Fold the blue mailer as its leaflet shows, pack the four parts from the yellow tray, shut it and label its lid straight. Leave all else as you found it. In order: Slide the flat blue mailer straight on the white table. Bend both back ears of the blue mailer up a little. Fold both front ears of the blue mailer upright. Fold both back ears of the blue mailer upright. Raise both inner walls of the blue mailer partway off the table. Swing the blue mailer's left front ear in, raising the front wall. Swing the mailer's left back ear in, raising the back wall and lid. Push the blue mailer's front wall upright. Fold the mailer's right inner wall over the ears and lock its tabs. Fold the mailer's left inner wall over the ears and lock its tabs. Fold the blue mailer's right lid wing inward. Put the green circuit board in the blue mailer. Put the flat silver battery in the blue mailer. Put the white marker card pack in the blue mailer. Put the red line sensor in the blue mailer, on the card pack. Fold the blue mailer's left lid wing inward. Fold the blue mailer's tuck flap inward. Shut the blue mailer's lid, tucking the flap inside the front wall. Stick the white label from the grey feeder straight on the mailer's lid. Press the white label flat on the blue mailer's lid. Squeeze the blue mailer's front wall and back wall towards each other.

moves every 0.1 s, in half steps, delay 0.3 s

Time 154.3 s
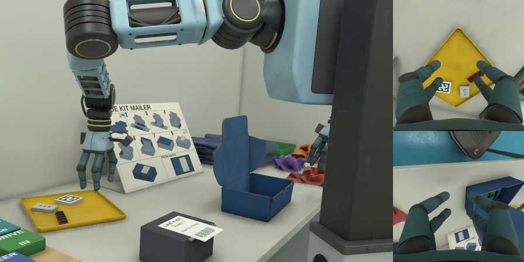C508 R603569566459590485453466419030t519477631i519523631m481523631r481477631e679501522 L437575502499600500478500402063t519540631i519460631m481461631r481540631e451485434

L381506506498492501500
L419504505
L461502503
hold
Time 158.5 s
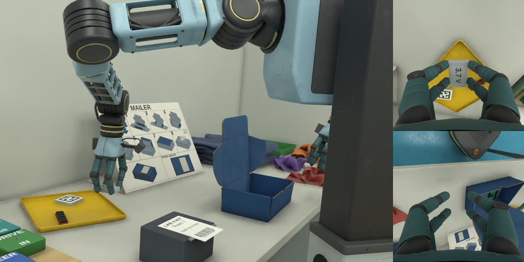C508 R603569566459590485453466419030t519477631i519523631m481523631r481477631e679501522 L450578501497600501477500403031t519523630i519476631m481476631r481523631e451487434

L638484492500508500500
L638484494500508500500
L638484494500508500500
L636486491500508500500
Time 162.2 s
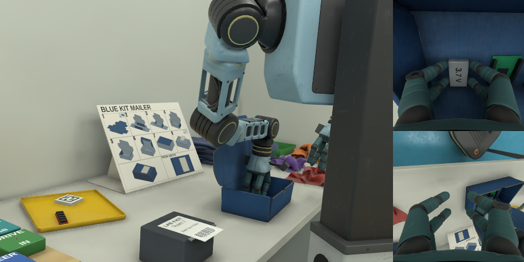C508 R603569566459590485453465419030t519477631i519523631m481523631r481477631e679501522 L553595553495600503452500412036t519526630i519474631m481473631r481527631e512531488

Li500494500
L499492498t500501501i500498501m500501500r500499500
L501454498t500494500i500508500m500508499r500492499
L499412498t500489499i500516499m500513498r500487498
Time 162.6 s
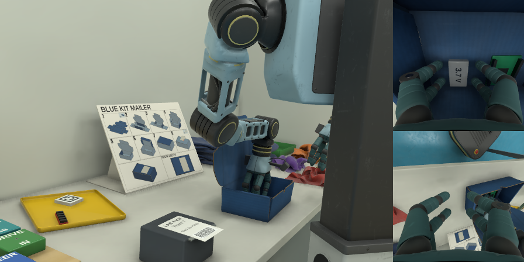C508 R603569567459590485453465419030t519477631i519523631m481523631r481477631e679501522 L553595553495600503452500412058t519538631i519464630m481466631r481534631e512531488

L497380491t500488498i500518497m500515497r500485497
L489378476t500501501i500497501m500493501r500507501
L474410442t500505501i500491501
L459448408498498501500
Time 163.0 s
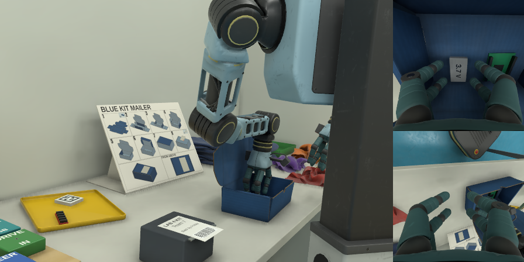C508 R603569567459590485453465419030t519477631i519523631m481523631r481477631e679501522 L553589553495600503452500412049t519534631i519469631m481472630r481528630e511531488

L448482384
L444494374m500498500r500502500
L443500372498498499500
L443502370496496499500
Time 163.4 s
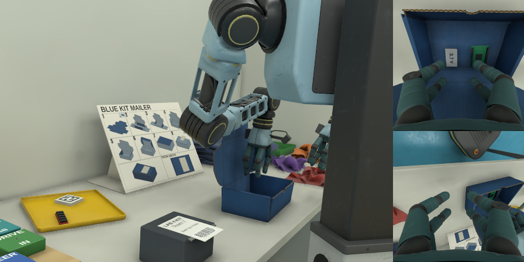C508 R603569567459590485453465419030t519477631i519523631m481523631r481477631e679501522 L549572545496600504452501412050t519534631i519468631m481467631r481533631e505532484

L443502372
L443502372496496499500
L442502374
L437502378
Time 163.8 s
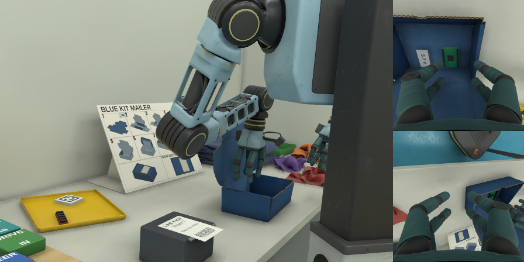C508 R603569566459590485453465419030t519477631i519523631m481523631r481477631e679501522 L540571524496600504453501411052t519534631i519466631m481466631r481534631e492536467

L415502409496498501500
L394502445496496501500
L374504482e409402449
L367504503498496499500e417396464
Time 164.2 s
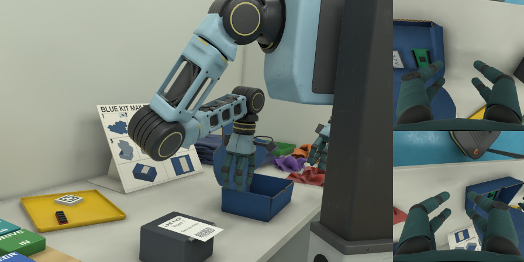C508 R603569566459590485453465419030t519477631i519523631m481523631r481477631e679501522 L530572503497600503455501411052t519534631i519466631m481465631r481535631e480532448

L365504517
L365504524
L366504528500498500500
L367504531500496500500
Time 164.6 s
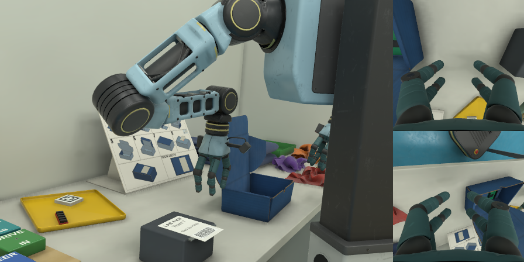C508 R603569566459590485453465419030t519477631i519523631m481523631r481477631e679501522 L511572497497600501457500410052t519534631i519466631m481465631r481535631e464517437

L369504533
L369504533
L369504533500498500500
L369504533
